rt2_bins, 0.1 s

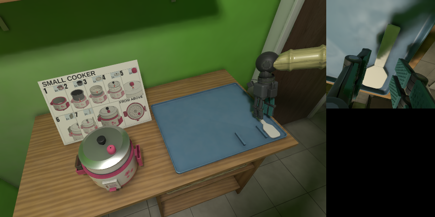R 520 -471 885, -36 9 -93, -24 -97 -1, 42. Base. Camera 267 184 1531, 61 -32 -73, -52 -85 -6

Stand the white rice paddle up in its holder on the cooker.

0 127 129 123 128 128 128 160 128 128 128
